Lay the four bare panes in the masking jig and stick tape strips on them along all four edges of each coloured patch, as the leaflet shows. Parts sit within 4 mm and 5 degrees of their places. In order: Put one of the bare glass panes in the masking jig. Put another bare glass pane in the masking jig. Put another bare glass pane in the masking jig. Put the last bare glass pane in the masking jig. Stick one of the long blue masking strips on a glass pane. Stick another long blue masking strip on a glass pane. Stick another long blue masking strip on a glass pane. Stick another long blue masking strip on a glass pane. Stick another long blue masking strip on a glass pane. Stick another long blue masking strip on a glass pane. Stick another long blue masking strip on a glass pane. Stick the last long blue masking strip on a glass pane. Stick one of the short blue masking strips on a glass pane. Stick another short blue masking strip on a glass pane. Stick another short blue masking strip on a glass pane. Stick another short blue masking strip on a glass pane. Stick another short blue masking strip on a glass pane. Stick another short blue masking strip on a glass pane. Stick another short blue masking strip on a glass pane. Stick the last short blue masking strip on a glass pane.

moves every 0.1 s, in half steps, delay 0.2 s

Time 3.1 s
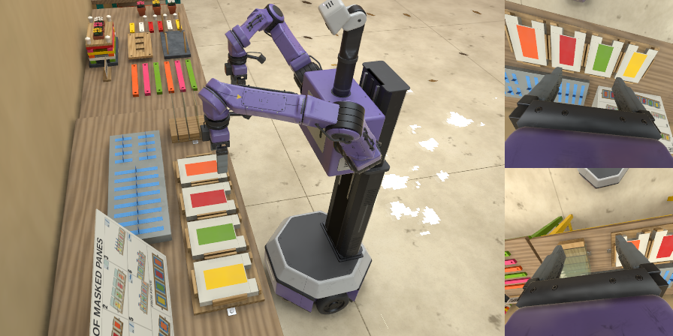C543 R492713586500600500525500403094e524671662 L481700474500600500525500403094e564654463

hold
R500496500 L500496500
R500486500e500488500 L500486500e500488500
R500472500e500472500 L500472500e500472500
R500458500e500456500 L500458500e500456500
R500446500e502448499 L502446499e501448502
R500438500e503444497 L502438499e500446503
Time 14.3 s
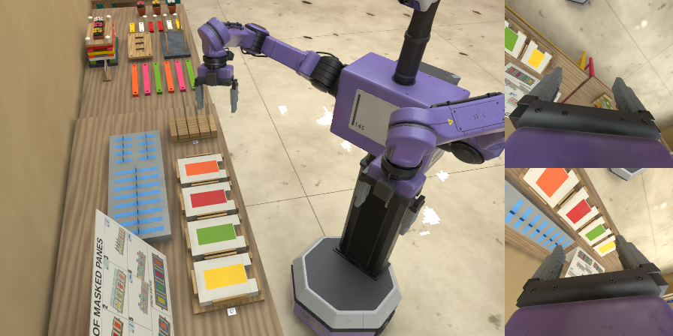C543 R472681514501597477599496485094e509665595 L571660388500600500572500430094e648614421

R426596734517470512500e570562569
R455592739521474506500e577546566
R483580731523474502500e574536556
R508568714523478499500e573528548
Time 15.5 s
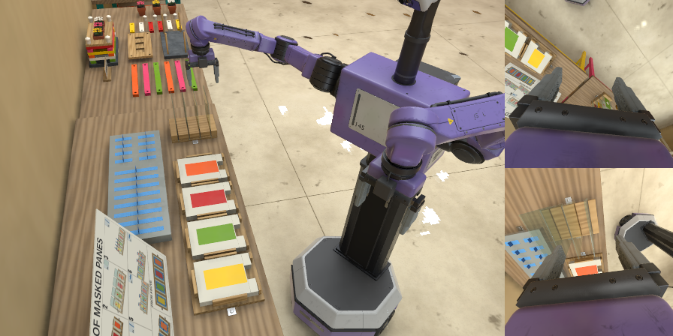C543 R459712603502600500597498523094e537682616 L571660388500600500572500430094e648614421

hold
hold
R500500500
R500504500500500500460
R502514499500500500460
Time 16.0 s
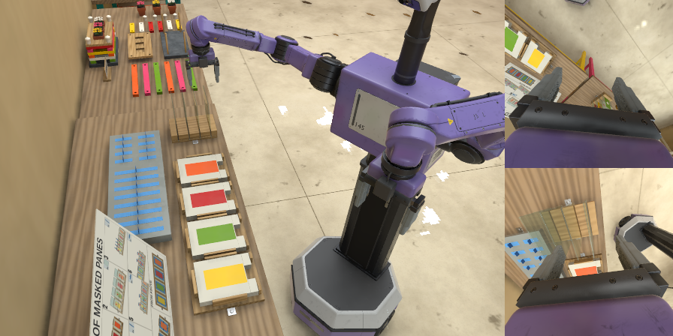C543 R459712603502600501597498523094e536682616 L571660388500600500572500430094e648614421

R503526500500500500460
R504536502500500500472
R504540502
R503542500
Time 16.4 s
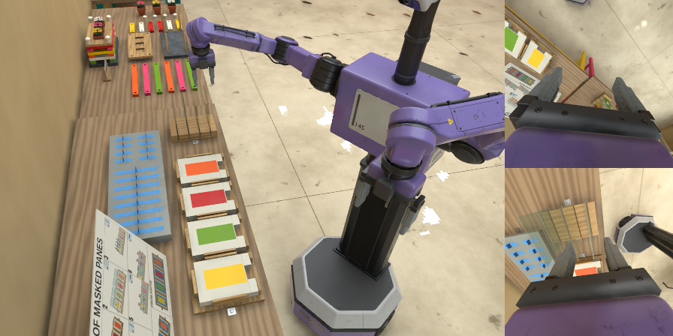C543 R459714603502600501597497523046e537683616 L571660388500600500572500430094e648614421

R504542499
R503546500498502501500
R503548500
R503546500
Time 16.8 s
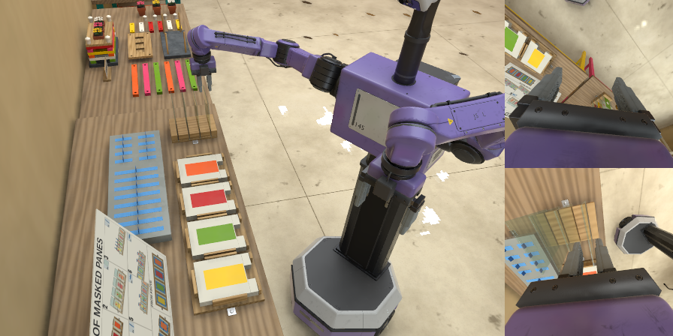C543 R460722603503600501597497523026e539686617 L571660388500600500572500430094e648614421

R503536500500500500500
hold
R500508500
hold
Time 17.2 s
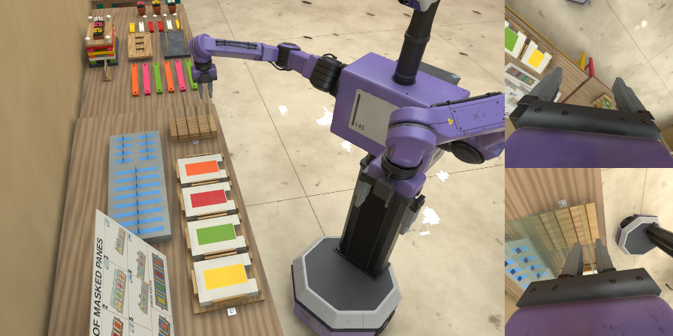C543 R460730603502600500597498523026e540689617 L571660388500600500572500430094e648614421

hold
hold
R500500500500500500474
hold
hold
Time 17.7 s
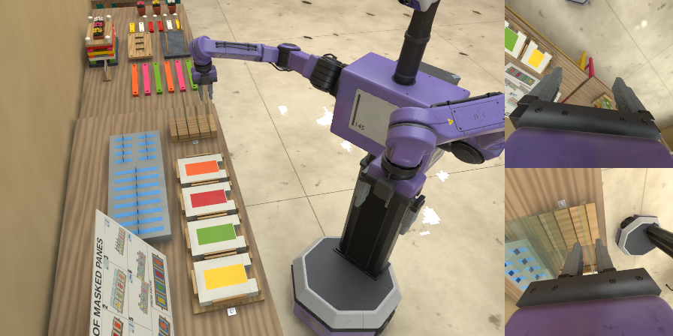C543 R460731603502600500597498523026e540690617 L571660388500600500572500430094e648614421

hold
R500496500
R500484500
R500470500
R500456500
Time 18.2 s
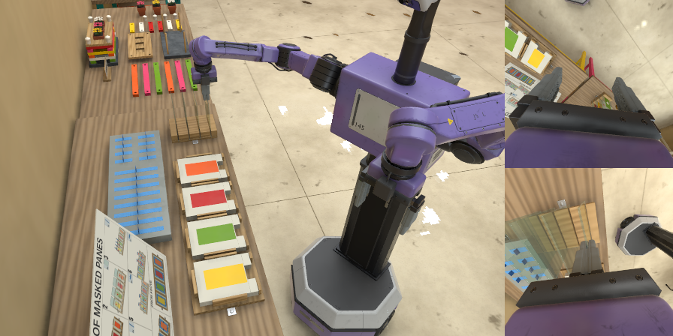C543 R460730603502600500597498523003e540689617 L571660388500600500572500430094e648614421

R500448500
R500454497
R502466499
R500482500
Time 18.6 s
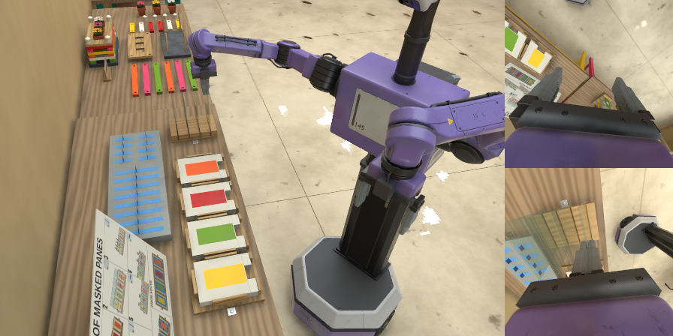C543 R460723603502600500597498523003e540687617 L571660388500600500572500430094e648614421

hold
hold
hold
R506492482504502502500
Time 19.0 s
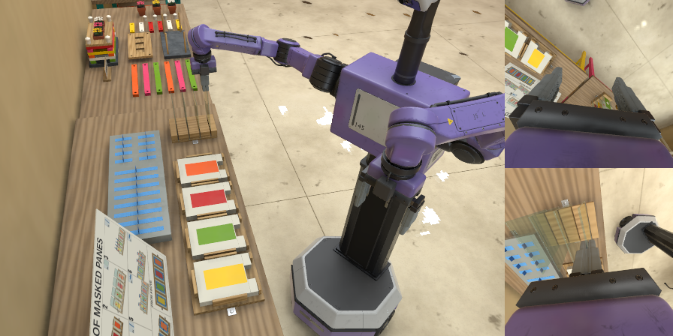C543 R460720603502600500597498522003e539685617 L571660388500600500572500430094e648614421

R512488461511506504500e504498502
R518480431519510508500
R522476410525512511500
R523472390527512514500
R524472382527512514500
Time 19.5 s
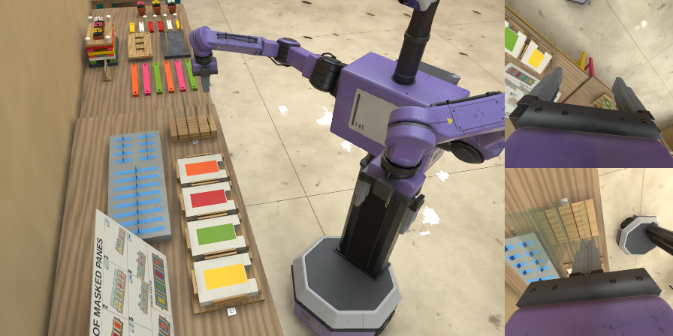C543 R461719598500600506598499519003e539684617 L571660388500600500572500430094e648614421

R523474377524510514500
R520476377524508514500
R518480377521504516500
R514482375518502516500
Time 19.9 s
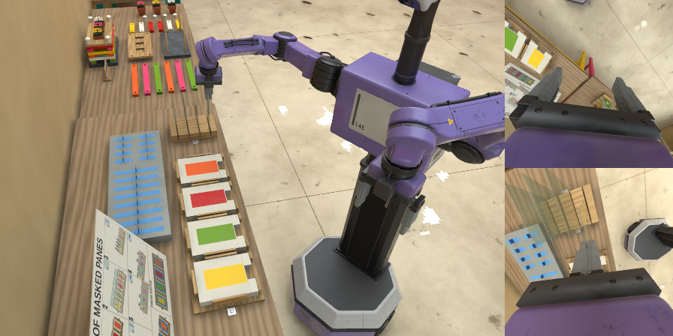C543 R466714575492597525599506512003e531675615 L571660388500600500572500430094e648614421

R512486373515500519500
R510490370512498518500
R507496370509494521500
R506500368505490522500
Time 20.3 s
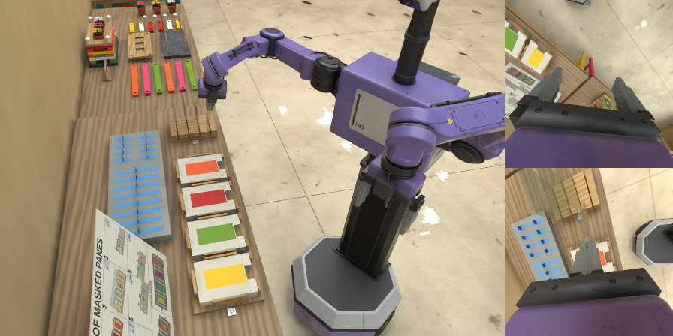C543 R468711553482592536598515512003e517671604 L571660388500600500572500430094e648614421

R506506368499488524500
R506510368496486527500
R509516369492484528500
R509522369489482530500
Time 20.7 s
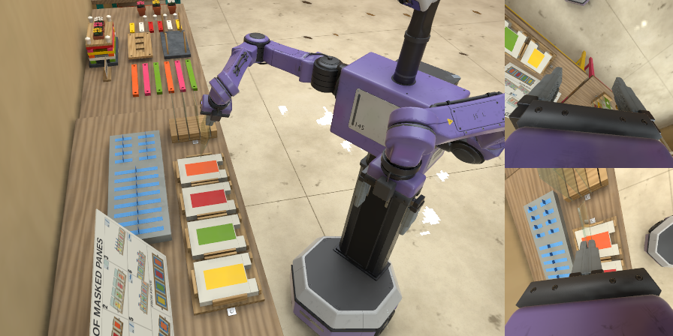C543 R469711530468587537595527518003e505670589 L571660388500600500572500430094e648614421

R511528369484480531500
R514534369481480531500e472524419
R518538371479480531500e476530421
R521542374477480532500e482536422
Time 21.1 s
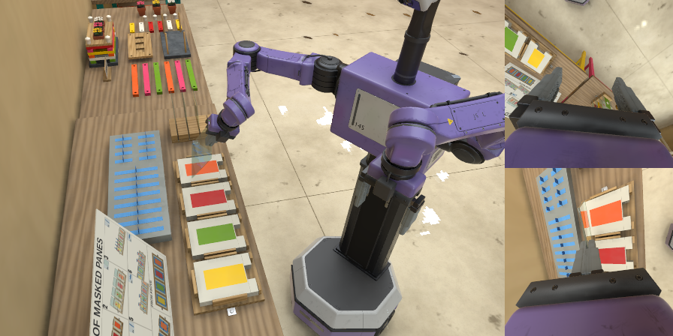C543 R470715509451582529587543524003e499671577 L571660388500600500572500430094e648614421

R523542377475480533500e487538425
R529544381474480534500e493542423
R533546382474480534500
R538548386474482534500
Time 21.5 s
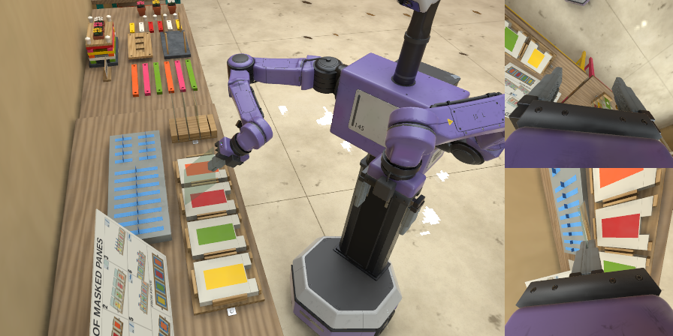C543 R474723484432572509572564527003e495679559 L571660388500600500572500430094e648614421

R541548386474484534500e510546409
R545550388475486536500e518550402
R549550390476488537500e528556399
R553550394476488537500e539556396
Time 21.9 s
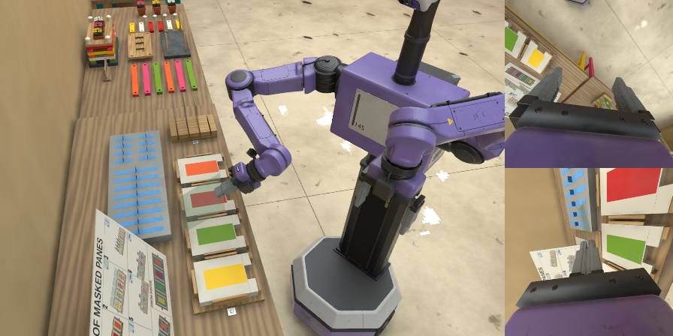C543 R481732463418557492554581521003e497687543 L571660388500600500572500430094e648614421

R557550396479490538500e552558393
R560550399481492539500e564558393
R561550404483496540500e579560391
R560548409485496538500e591556397
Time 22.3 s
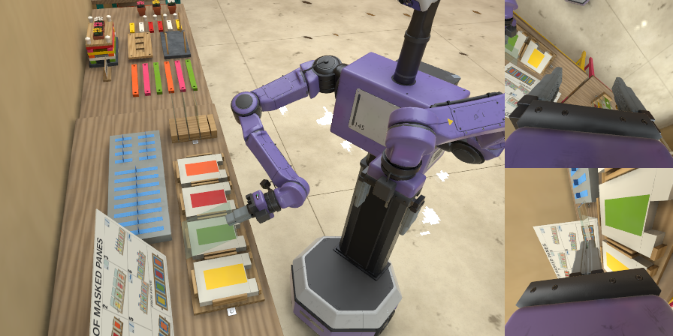C543 R490741444409535480533593512003e505697524 L571660388500600500572500430094e648614421

R558544416488498536500e599546403
R553538426490498532500e601530409
R544528443492500528500e592520427
R531520459494500521500e575510446
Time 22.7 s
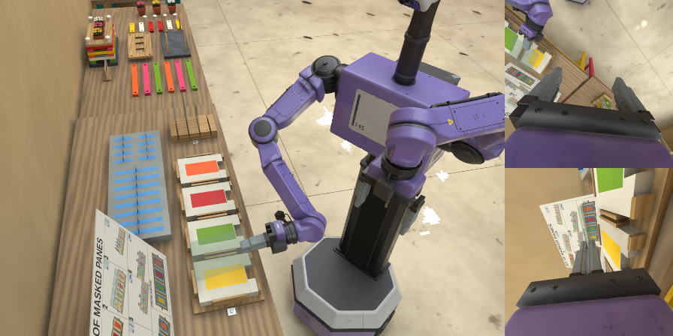C543 R501750428403512477512599503003e522706506 L571660388500600500572500430094e648614421

R516510479e544504469
hold
R497498500
hold
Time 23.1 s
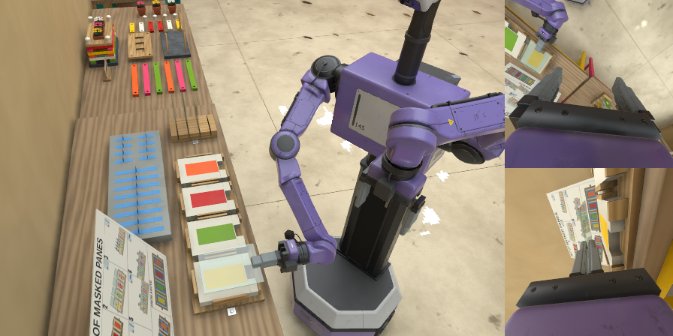C543 R507753421403501477501600500003e532707499 L571660388500600500572500430094e648614421

hold
R500498500500500503500
hold
R497504500501500502500
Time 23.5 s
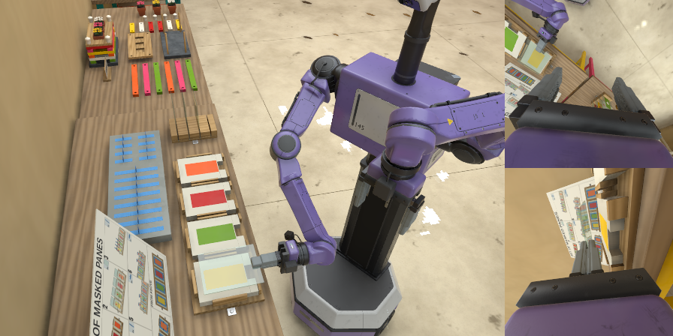C543 R507753421403501477501600500003e532707499 L571660388500600500572500430094e648614421

R491510502504500499500
R486518501507500496500
R483522501510500497500
R484524500510500497500
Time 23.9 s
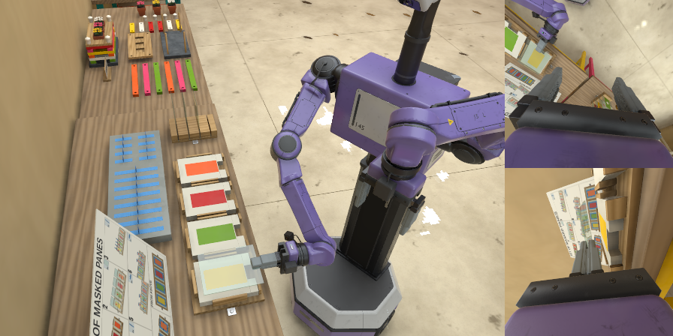C543 R506754421403501477501600501003e532707499 L571660388500600500572500430094e648614421

R493522501
R496516498
R497510497
R494504492
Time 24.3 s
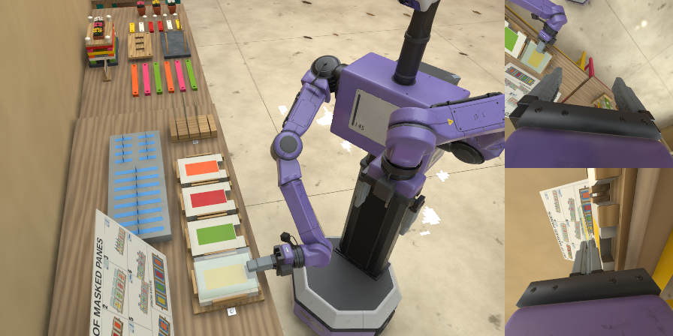C543 R503758421403505477503600507003e533707498 L571660388500600500572500430094e648614421

R495500491
R496502493497500503500
R497508497493500504500
R497514497489500506500
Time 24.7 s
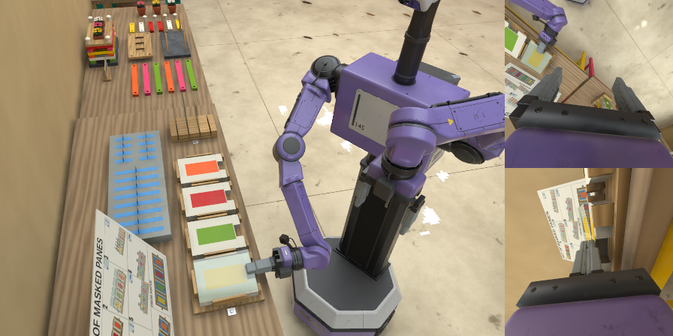C543 R503759420403505477503600507003e536707497 L571660388500600500572500430094e648614421

R497516497491500508500
R499512498494500505500
R500506500
hold
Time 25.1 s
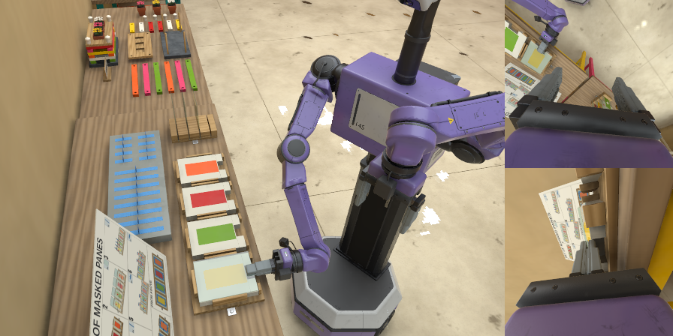C543 R503761420403501477500600501003e539709496 L571660388500600500572500430094e648614421

R500502500
hold
R500500500
hold
hold
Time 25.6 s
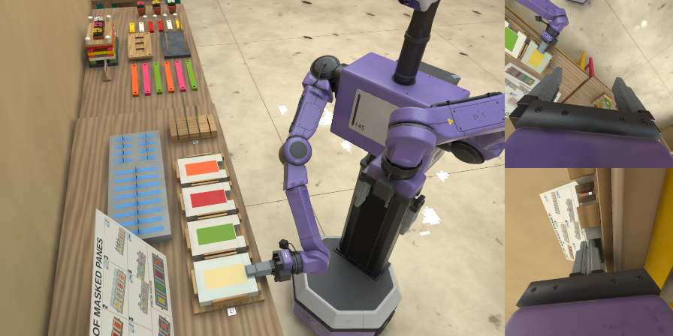C543 R503762420403500477500600500003e540710496 L571660388500600500572500430094e648614421

R500500500500500500510
hold
R500498500
hold
hold
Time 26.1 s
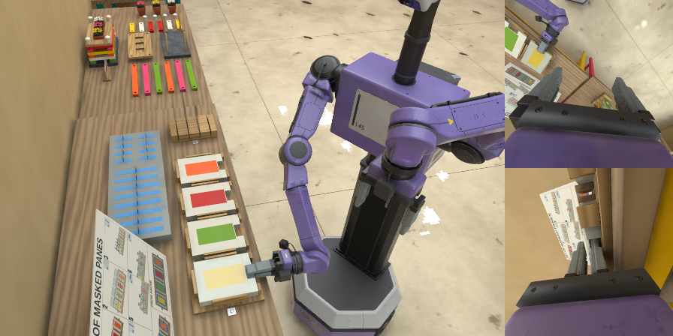C543 R503762420403500477500600500013e540710496 L571660388500600500572500430094e648614421

hold
R510498502
R529498507
R544494510
R549488512
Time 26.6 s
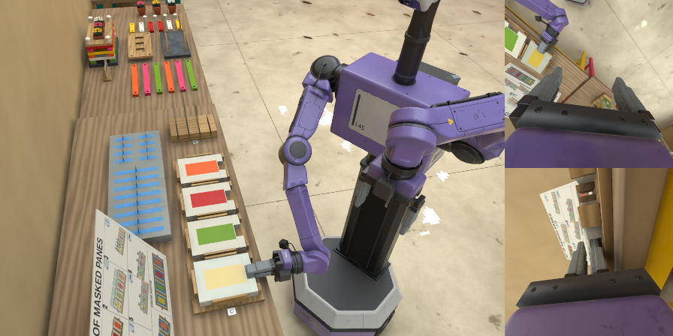C543 R503762420403500477500600500013e540710496 L571660388500600500572500430094e648614421

R534472513e479502512
R513452513e458492519
R483446524501502494500
R456454541502502490500
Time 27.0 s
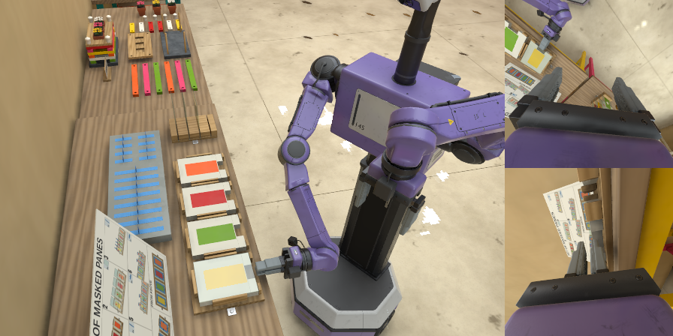C543 R511759422403500477500600500013e536710499 L571660388500600500572500430094e648614421

R434470565506504482500
R420482582508504478500
R414486594508506472500e398458589
R412486598510506471500e404450600
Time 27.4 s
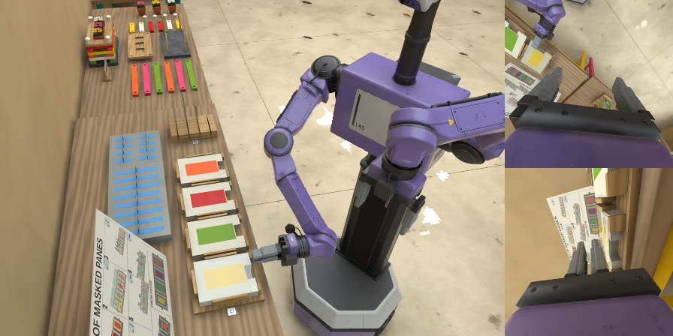C543 R504752430403508478508600503013e520704508 L571660388500600500572500430094e648614421

R415484601512504467500e411442606
R417484604513504466500e422434610
R423484608515504464514e435432616
R427482609516504463500e447428624
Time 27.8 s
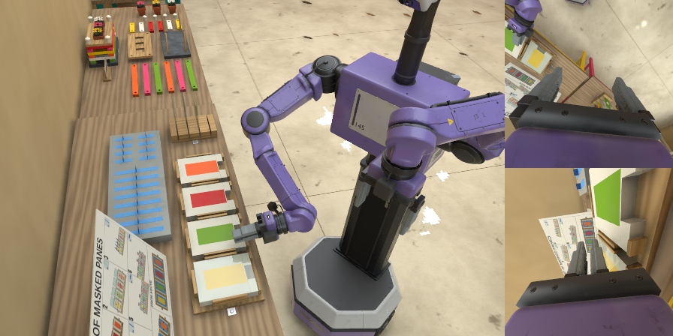C543 R491750445405524481523597508013e507698521 L571660388500600500572500430094e648614421

R431478611517504460500e461428628
R436476615517504458500e476434634
R442474615516504456500e491442640
R448474616514504457500e505452641
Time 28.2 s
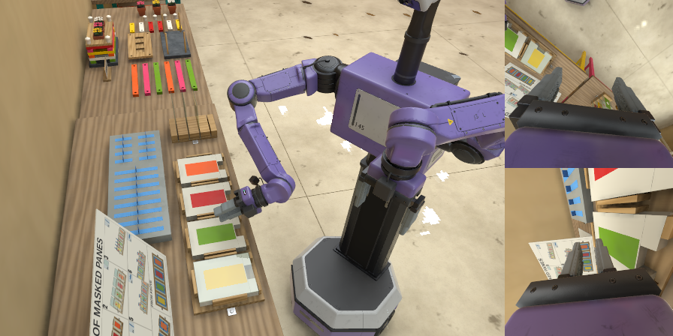C543 R478746464413546485544588516027e497685542 L571660388500600500572500430094e648614421

R452472617514502457500
R457470621513502456500
R460468621513502456500
R464468623510504456500
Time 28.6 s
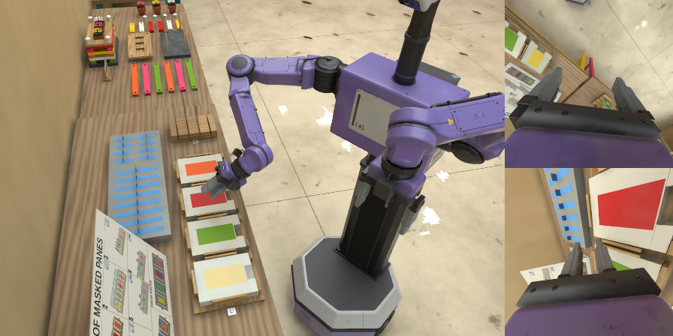C543 R468742484427568492565572522027e496676567 L571660388500600500572500430094e648614421

R470468623508504457500
R472468624507504458500
R475468624507502458500
R476468626507504461500
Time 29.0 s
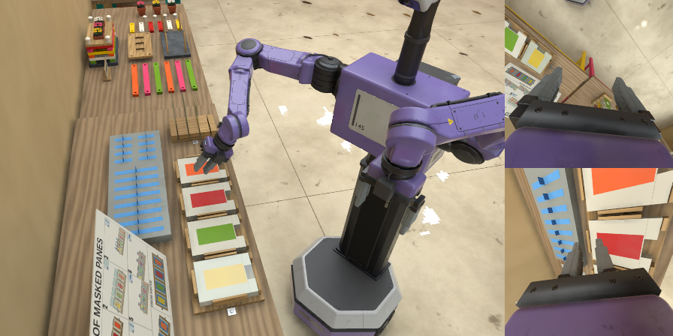C543 R461735508450587498584549526027e507672592 L571660388500600500572500430094e648614421

R478468627505504462500
R481468627503504466500
R482470629502504467500
R485472629501504470500e538502536
